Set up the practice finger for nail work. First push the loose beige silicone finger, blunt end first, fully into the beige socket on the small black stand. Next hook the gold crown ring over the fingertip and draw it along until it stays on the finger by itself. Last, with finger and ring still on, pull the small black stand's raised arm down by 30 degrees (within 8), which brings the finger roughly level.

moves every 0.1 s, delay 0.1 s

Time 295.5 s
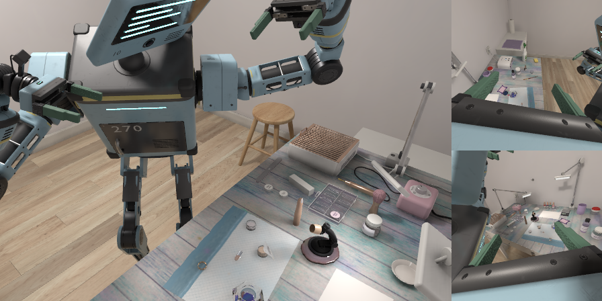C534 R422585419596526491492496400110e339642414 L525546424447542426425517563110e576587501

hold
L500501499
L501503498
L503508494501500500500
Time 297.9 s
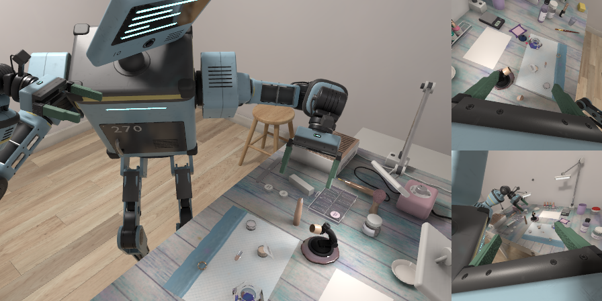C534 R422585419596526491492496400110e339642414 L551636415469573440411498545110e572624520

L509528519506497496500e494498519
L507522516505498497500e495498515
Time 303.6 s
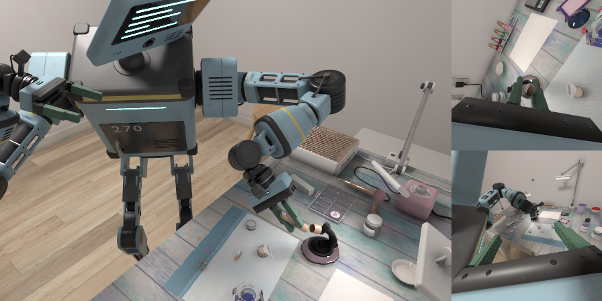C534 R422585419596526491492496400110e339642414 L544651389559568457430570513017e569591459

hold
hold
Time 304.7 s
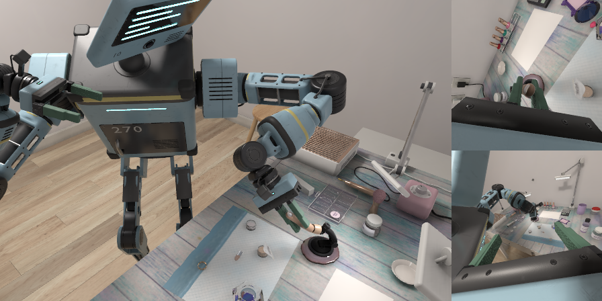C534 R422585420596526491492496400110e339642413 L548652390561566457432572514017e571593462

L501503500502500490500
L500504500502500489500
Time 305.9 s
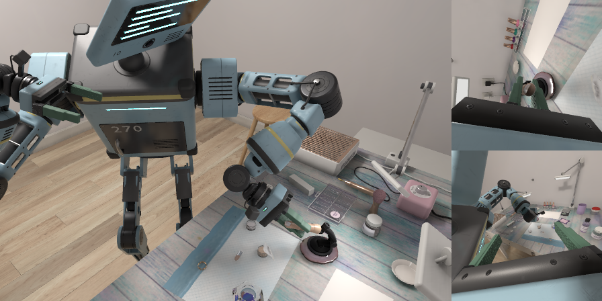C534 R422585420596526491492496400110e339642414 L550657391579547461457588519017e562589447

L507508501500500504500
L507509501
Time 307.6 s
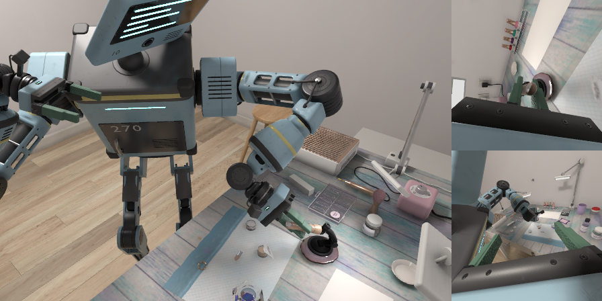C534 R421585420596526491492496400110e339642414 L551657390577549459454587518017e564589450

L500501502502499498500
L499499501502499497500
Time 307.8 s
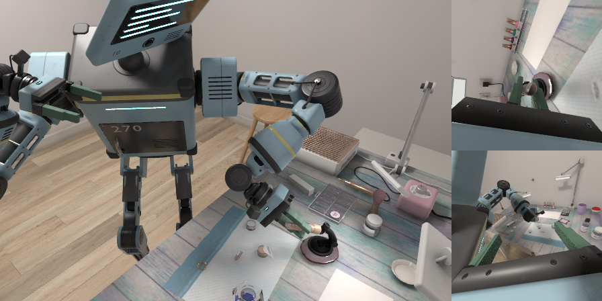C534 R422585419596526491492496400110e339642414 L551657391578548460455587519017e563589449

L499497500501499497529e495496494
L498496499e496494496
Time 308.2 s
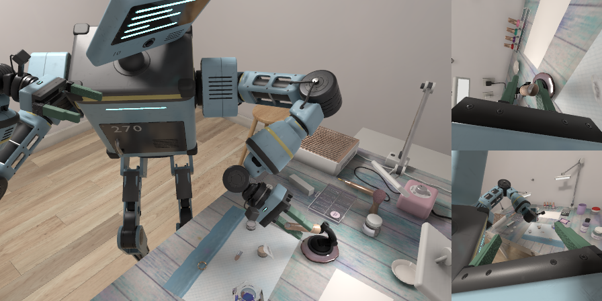C534 R422585419596526491492496400110e339642414 L550656391579547461458588520041e561588447

L500500501
L497498504
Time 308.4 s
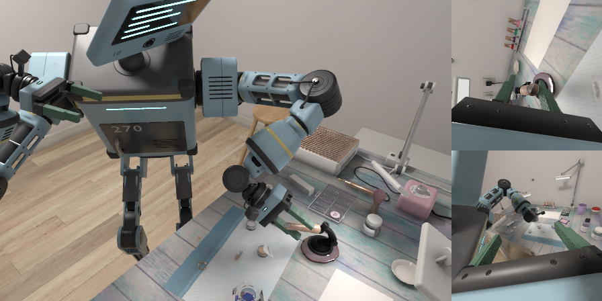C534 R422585419596526491492496400110e339642414 L550656391579547461458588520046e561587446

L493495509500500500503
L488490516e496487499
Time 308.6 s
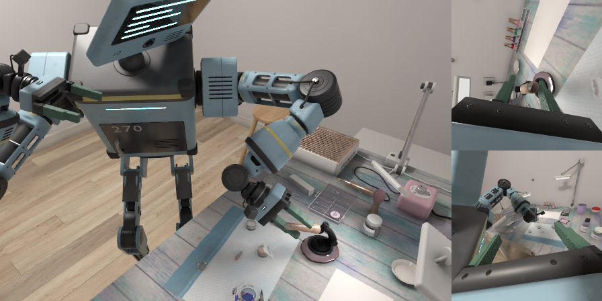C534 R422585419596526491492496400110e339642414 L549656392579547461458588520046e561587446

L484486520500500501500e494482499
L479482514499500504500
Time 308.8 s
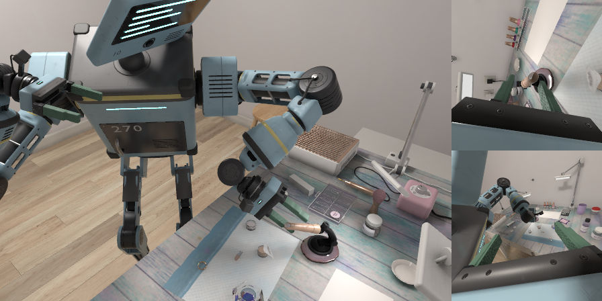C534 R422585419596526491492496400110e339642414 L547653396579547461457588520049e560585446

L475482506499500508500
L472488498498500513500
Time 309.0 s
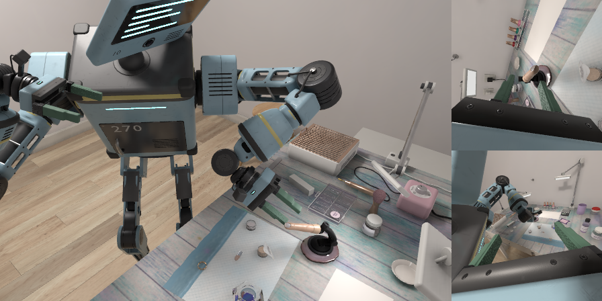C534 R422585420596526491492496400110e339642414 L542649398577550460454587519049e559582447

L470496493497500517500
L470502491497500518500
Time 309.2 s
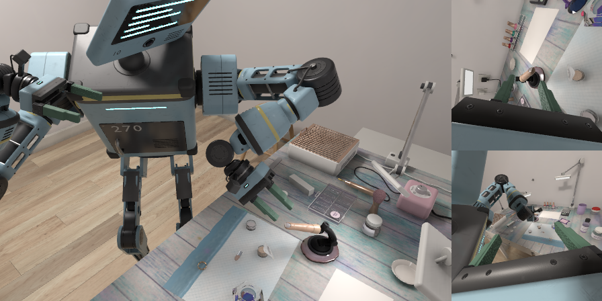C534 R422585420596526491492496400110e339642414 L535647397571557459445582517049e559580447

L469503491497500518500
L469503491496500518500
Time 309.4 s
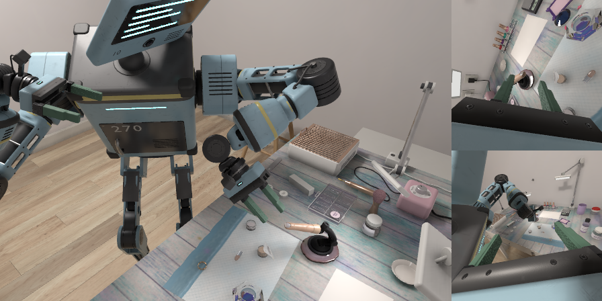C534 R422585420596526491492496400110e339642414 L529648395563565458434574515049e558579446

L469503491496500518500e502505499
L469503491497501518500e502507499
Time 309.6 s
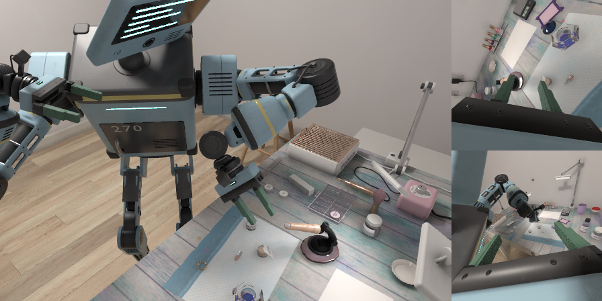C534 R422585419596526491492496400110e339642414 L522648393554571456425565513049e558579446

L469503491497501518497
L469502491496500519500
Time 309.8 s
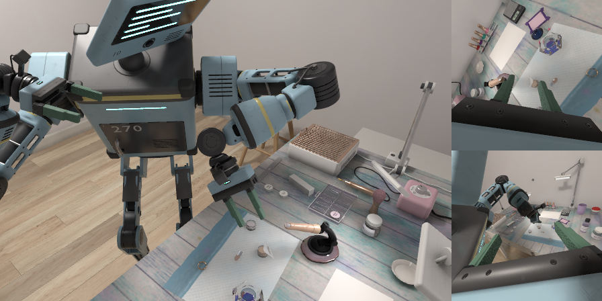C534 R422585419596526491492496400110e339642414 L515649391544577454417554512049e558581445

L469502492496500519500
L468502492496500518500
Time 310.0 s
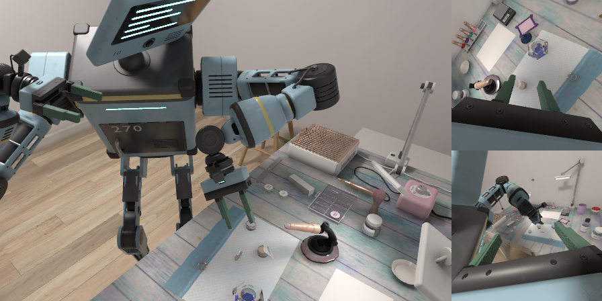C534 R422585419596526491492496400110e339642414 L508649389533581451410543510046e558582445

L468502491496500518500
L469503490497501518500e501511497
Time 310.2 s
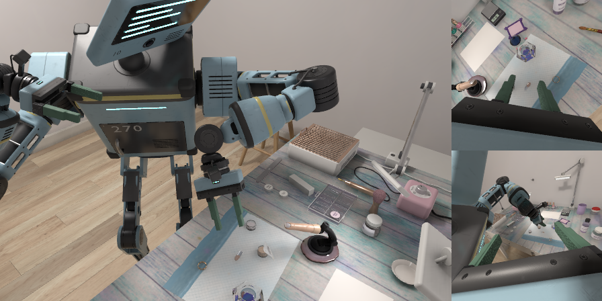C534 R422585420596526491492496400110e339642414 L501650387522583449405531508046e558583444

L469507490497501518500e502516496
L471516491496500517500e500517494
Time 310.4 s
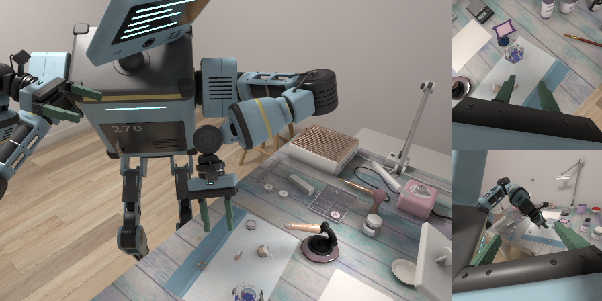C534 R422585419596526491492496400110e339642414 L494650385510584447402518508046e558585443

L474525492497500515497e500519493
L484532494498501510497e499524493
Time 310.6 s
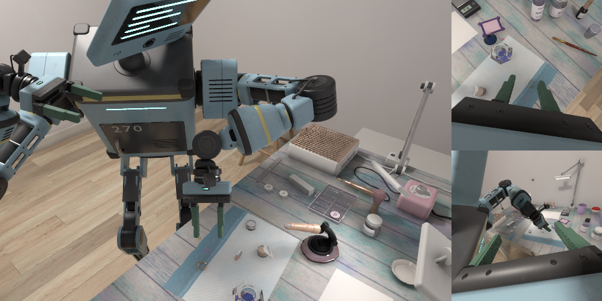C534 R422585419596526491492496400110e339642414 L488655383501583444400506508046e558588442

L494534495
L499529498
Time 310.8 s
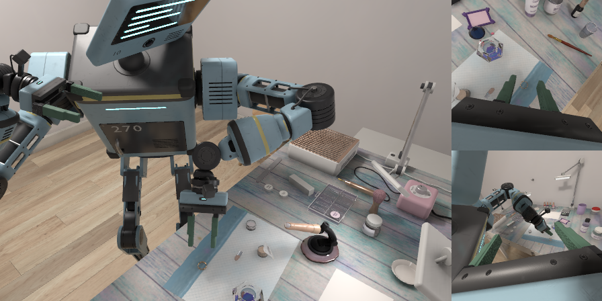C534 R422585419596526491492496400110e339642414 L486662382495582443400500508043e557593440

L500518499
L501508500
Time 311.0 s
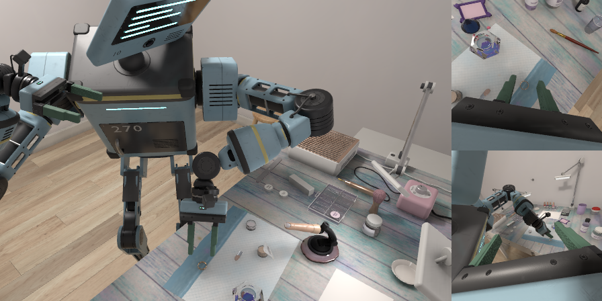C534 R422585419596526491492496400110e339642414 L485667381495582443400500509043e557597439

hold
L500500500
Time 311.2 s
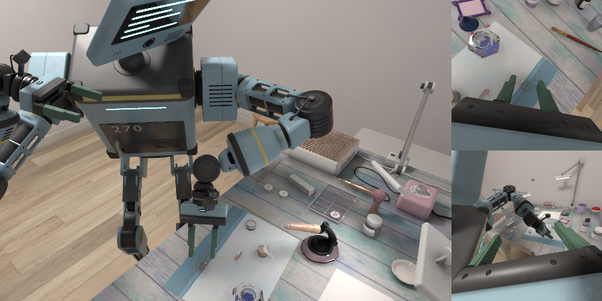C534 R422585419596526491492496400110e339642414 L485669381495582443400500509043e557598439

hold
L500501500
L500504500
L500508500500499500495
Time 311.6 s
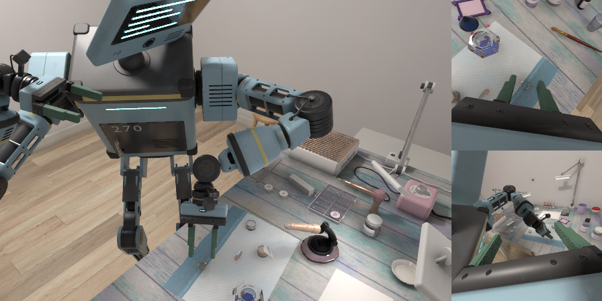C534 R422585419596526491492496400110e339642414 L485669381495582443400500509043e557598439

L499514499
L499519500500500500496
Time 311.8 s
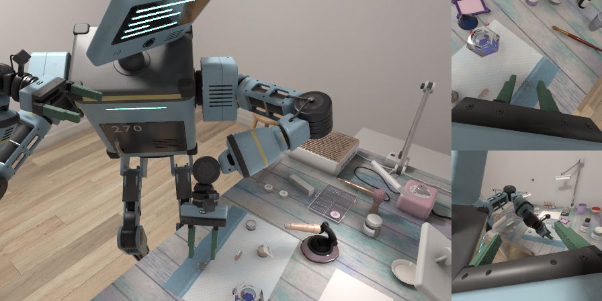C534 R422585420596526491492496400110e339642414 L485670381495582443400500508038e556599438

L499518500
L500513500
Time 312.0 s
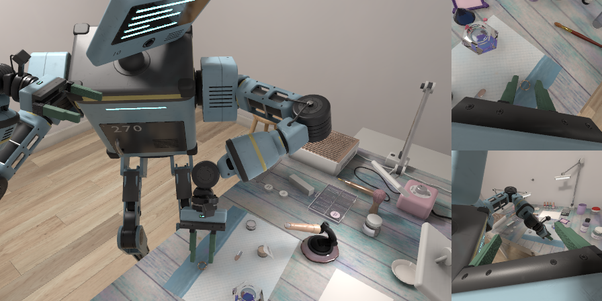C534 R422585419596526491492496400110e339642414 L485674381495582443400500508034e556601437

L500508500
L500504500
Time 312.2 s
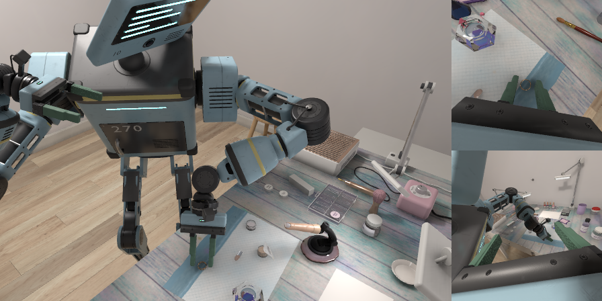C534 R422585419596526491492496400110e339642414 L485677381495582443400500508034e555603437

L500502500
hold
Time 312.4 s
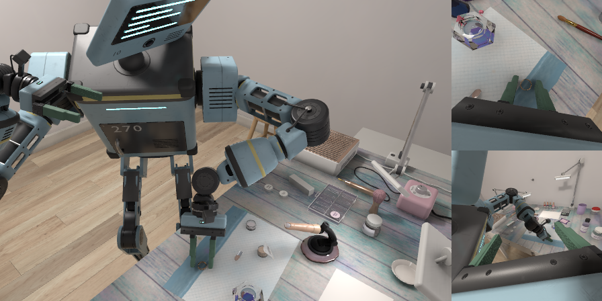C534 R422585419596526491492496400110e339642414 L485678381495582443400500508034e555603437

L500500500500500500484
hold
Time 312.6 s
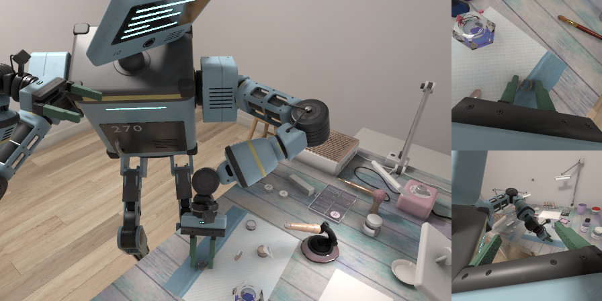C534 R422585419596526491492496400110e339642414 L485678381495582443400500508034e555603437

hold
hold
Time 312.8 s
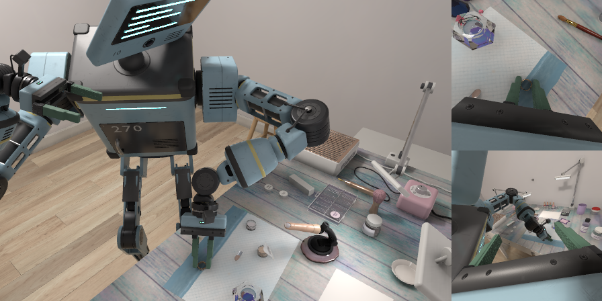C534 R422585419596526491492496400110e339642414 L485678381495582443400500508023e555603437

hold
L500500500500500500494
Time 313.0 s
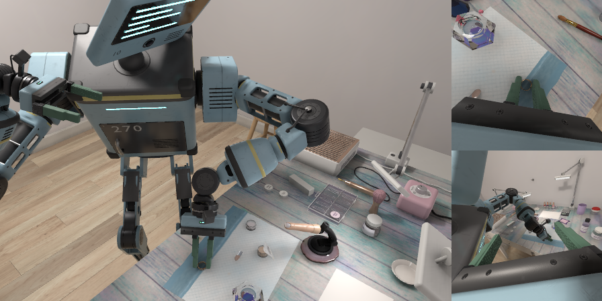C534 R422585419596526491492496400110e339642414 L485678381495582443400500508023e555603437

hold
hold
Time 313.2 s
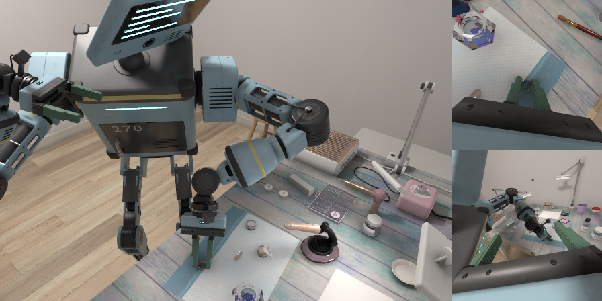C534 R422585419596526491492496400110e339642414 L485678381495582443400500508022e555603437

hold
hold
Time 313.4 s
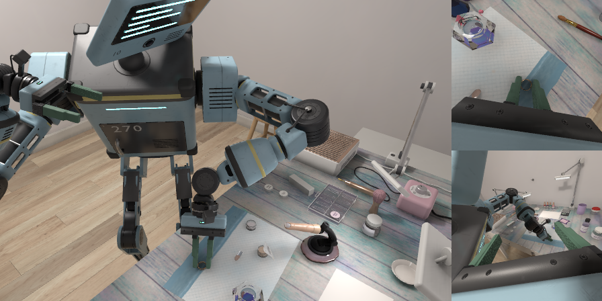C534 R422585419596526491492496400110e339642414 L485678381495582443400500508022e555603437

L500494500
L500485500
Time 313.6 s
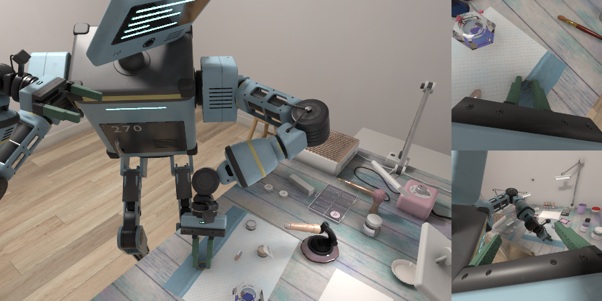C534 R422585419596526491492496400110e339642414 L485678381495582443400500508022e555603437

L502472501501500498500
L505463501502500495500e503477504
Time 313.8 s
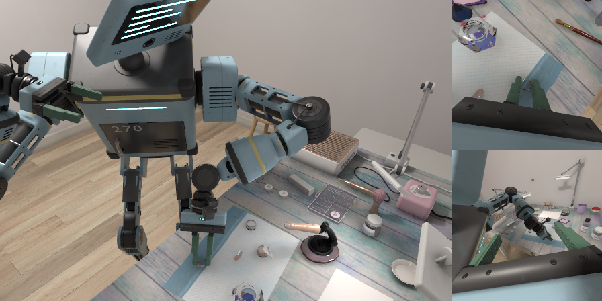C534 R422585419596526491492496400110e339642414 L485674381495582443400500508022e555602437

L511466501503501491500
L518475502505502486500
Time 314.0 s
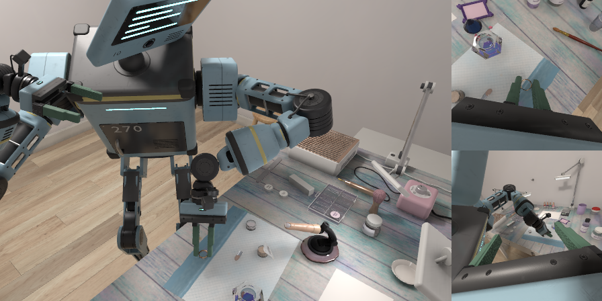C534 R422585420596526491492496400110e339642413 L487666382499583445400505508022e556597438

L520482502506502483500
L520487503507502483500
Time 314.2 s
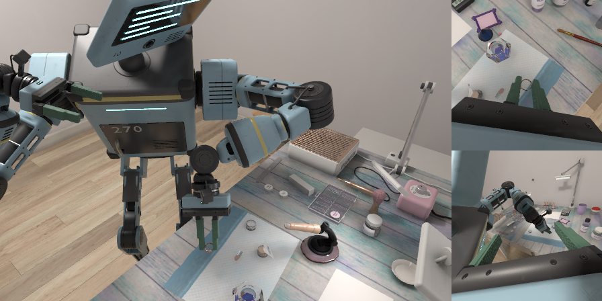C534 R422585420596526491492496400110e339642413 L491661382508585448402516511022e555592438

L521490503507502483500
L521491502506502483500
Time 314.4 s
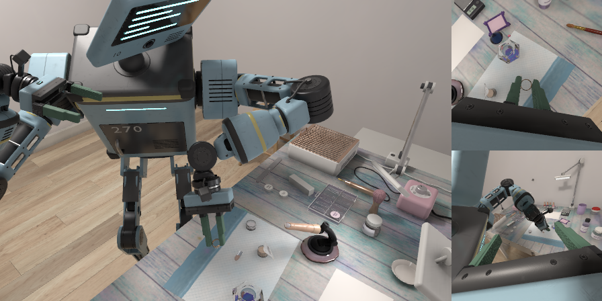C534 R422585419596526491492496400110e339642413 L495658383518586452405527513022e554587438

L521492502506502483500
L520492502506502483500
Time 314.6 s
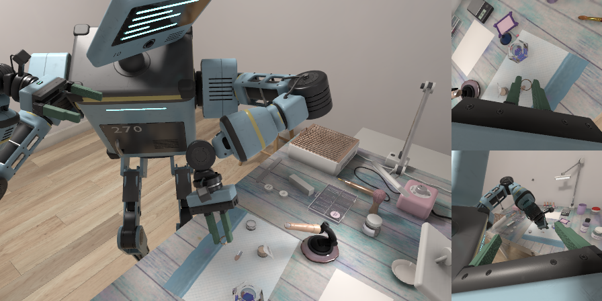C534 R422585420596526491492496400110e339642413 L500656383528585456409539516022e552584437

L521492502506502483500e493492496
L520492502506502484500
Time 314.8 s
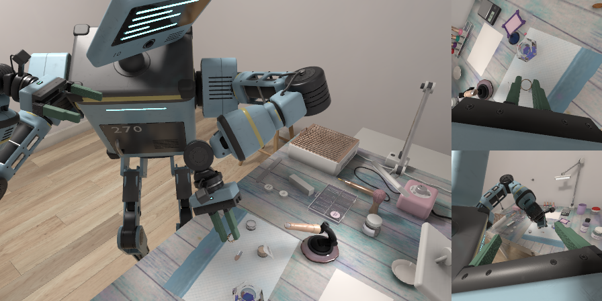C534 R422585419596526491492496400110e339642413 L505655384538583459415549520022e550581436

L520493503506502484500
L520492502506502483500
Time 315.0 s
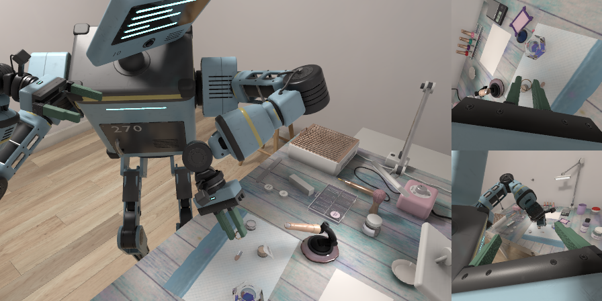C534 R422585419596526491492496400110e339642414 L509653384547580463422557524022e548580435

L521491502506502483500
L521491502506502483500
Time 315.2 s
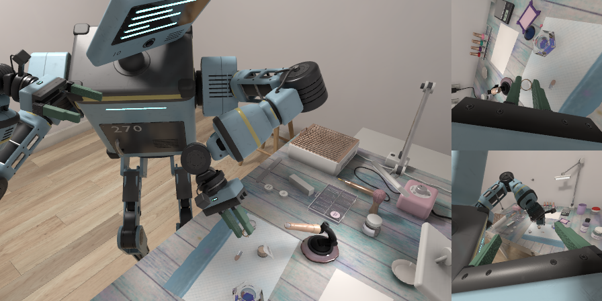C534 R422585419596526491492496400110e339642414 L514651385556575465430566528022e546578434

L521491502506502483500
L522492503506502484500e494498497
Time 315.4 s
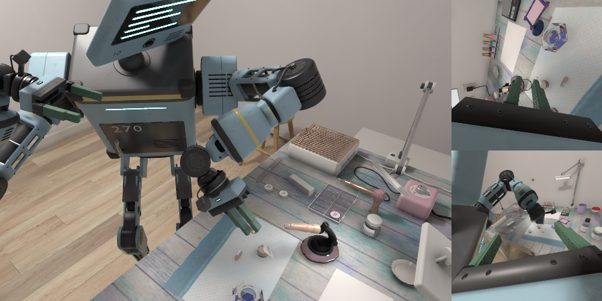C534 R422585419596526491492496400110e339642414 L518649385565569468439573533022e544576434

L524496504505502486500
L525499504503501489500
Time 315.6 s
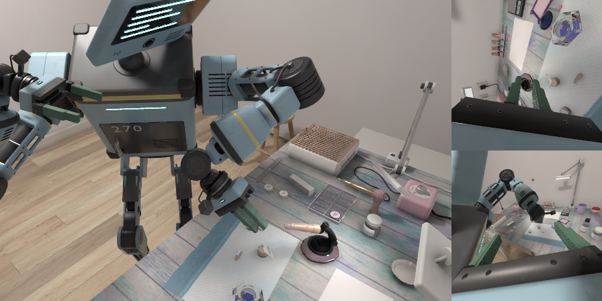C534 R422585419596526491492496400110e339642414 L523648386572562470449577537022e543575433

L519502504502500494500
L511503503501500498500
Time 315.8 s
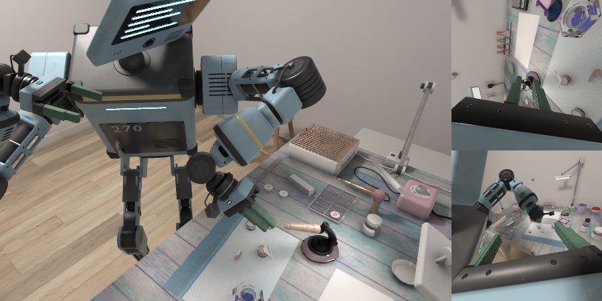C534 R422585419596526491492496400110e339642414 L528648387576558470455580539022e544575434

L505502501
hold
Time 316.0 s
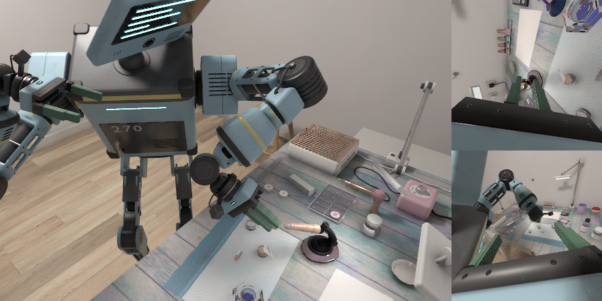C534 R422585419596526491492496400110e339642414 L530649388577557471455580540022e545575435

hold
hold
L501501501
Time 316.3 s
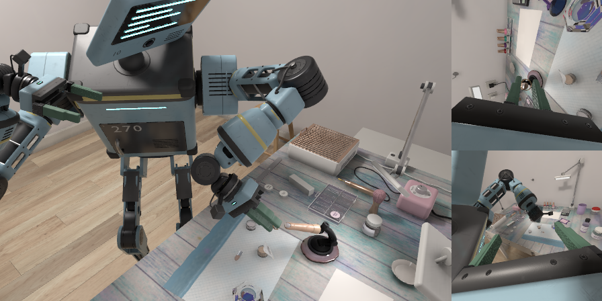C534 R422585419596526491492496400110e339642414 L530649388576557471455580540022e545575435

L504502502500501500500
L507504503500502500500
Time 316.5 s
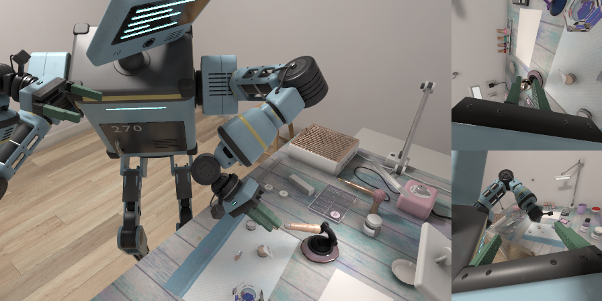C534 R422585419596526491492496400110e339642414 L531649388576557470455580540022e546575435

L510505503
L513506503500501500500
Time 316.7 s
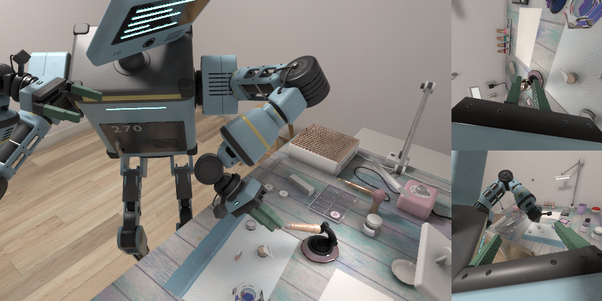C534 R422585419596526491492496400110e339642414 L533650389576557469456580540022e547575436

L514506503
L515506504
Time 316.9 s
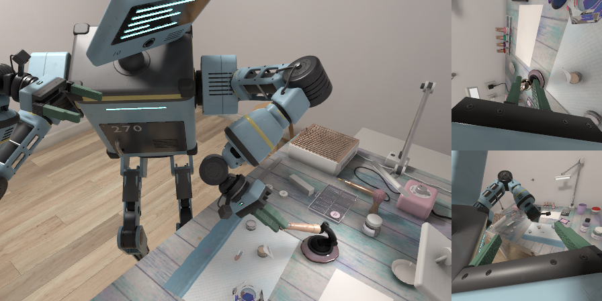C534 R422585419596526491492496400110e339642414 L536651389576557469456580541022e549576438

L515506504
L517507504e513507510
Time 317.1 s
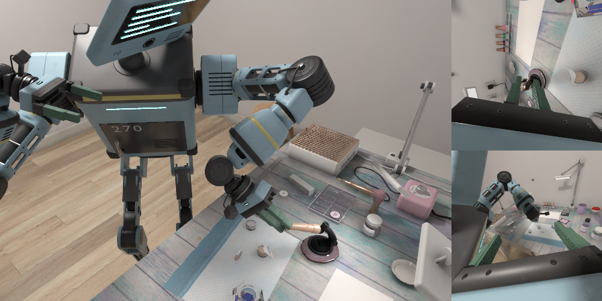C534 R422585419596526491492496400110e339642414 L539652390576557469456580541022e551576439

L519507504
L517507504
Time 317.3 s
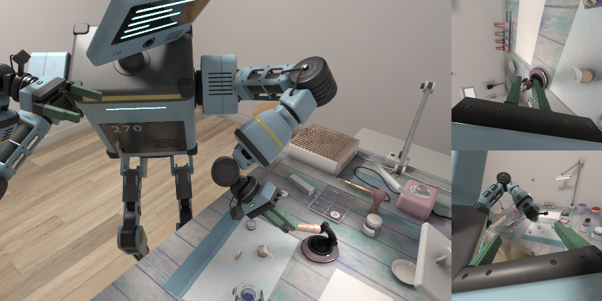C534 R422585419596526491492496400110e339642414 L542654391576557469456580541022e554578442

L513505503
L509504502
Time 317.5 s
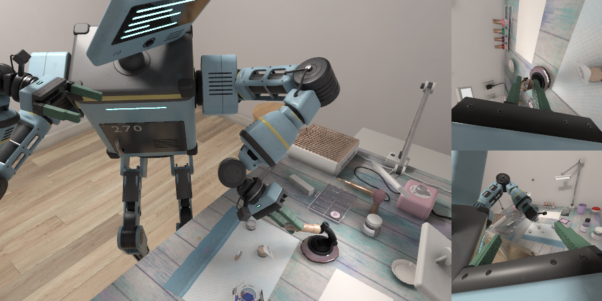C534 R422585420596526491492496400110e339642414 L546655392576557469456580541022e556579444

L507503502
L505502501
